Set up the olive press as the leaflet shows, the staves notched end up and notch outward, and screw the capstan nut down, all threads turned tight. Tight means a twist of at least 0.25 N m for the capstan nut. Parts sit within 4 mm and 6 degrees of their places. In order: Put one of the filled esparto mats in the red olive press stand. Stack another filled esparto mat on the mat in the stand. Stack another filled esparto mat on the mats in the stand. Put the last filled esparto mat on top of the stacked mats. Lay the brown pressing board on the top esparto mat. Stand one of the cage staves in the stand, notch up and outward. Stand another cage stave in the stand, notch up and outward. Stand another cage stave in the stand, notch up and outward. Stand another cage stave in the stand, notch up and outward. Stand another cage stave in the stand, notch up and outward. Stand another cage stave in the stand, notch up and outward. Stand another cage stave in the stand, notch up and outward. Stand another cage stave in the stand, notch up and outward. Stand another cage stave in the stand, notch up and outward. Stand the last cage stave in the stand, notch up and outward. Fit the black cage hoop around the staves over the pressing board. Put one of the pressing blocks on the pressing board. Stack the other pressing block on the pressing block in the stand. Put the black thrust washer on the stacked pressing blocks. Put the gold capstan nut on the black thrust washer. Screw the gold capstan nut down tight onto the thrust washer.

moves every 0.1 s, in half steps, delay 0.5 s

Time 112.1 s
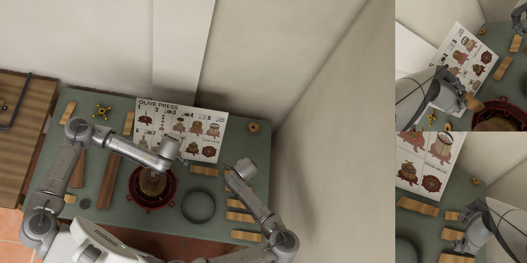C564 R588911394491597476529525592048t513519634i525583636m507583636r489543571e609829300 L512881407477597490460481410005t517461634i526440636m507439635r489454560e425834402

R497522505508492498500 Lt498483494
Lt498483494
Lt498483494
Lt498483494
Lt498483494
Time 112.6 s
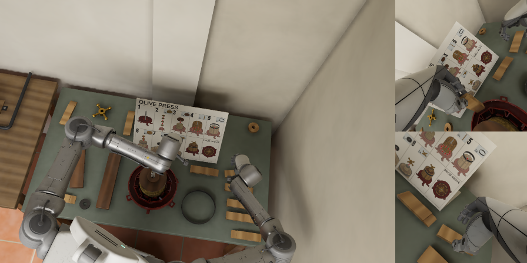C564 R591921405500600498492502600047t513519634i525582636m507583636r489543571e608836300 L512881407477597490460481410005t517461634i526440636m507439635r489454560e425834402

L498498499t498483494
L500498500t498483494
Lt498483494
Lt498483494
L497498498t498483494
Lt498483494
